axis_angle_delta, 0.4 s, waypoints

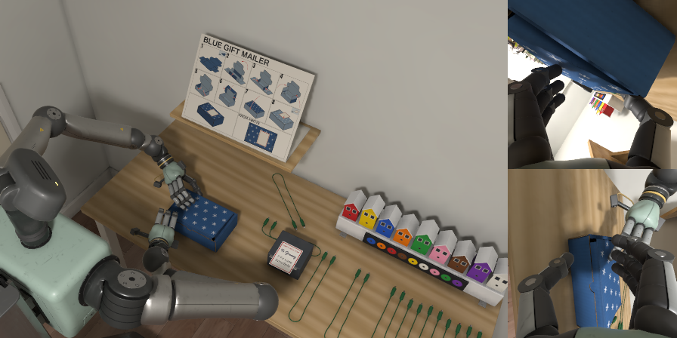R 435 -14 887, 72 50 -48, 56 -1 83, 53, tips 0 -36 145, 23 34 146, 0 34 147, -23 36 147. L 592 -17 864, -16 -83 -54, 87 14 -47, 78, tips 0 48 145, 23 -49 147, 0 -48 147, -23 -48 146. Base. Camera -225 -721 2243, 57 32 -75, 52 -85 3

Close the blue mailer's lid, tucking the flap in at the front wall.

right position: 0.1 0.0 0.0; rotation: 0.28 0.96 0.09 0.1; gripper: 5.3; thumb: 0.0 0.0 0.0; index: 0.0 0.1 0.0; middle: 0.0 0.1 0.0; ring: 0.0 -0.1 0.0
left position: -0.3 -0.1 -0.7; rotation: 0.16 -0.99 -0.04 7.9; gripper: 7.9; thumb: 0.0 0.0 -0.1; index: 0.0 0.3 0.0; middle: 0.0 0.0 0.0; ring: 0.0 0.0 0.0
base: 0.0 0.0 0.0
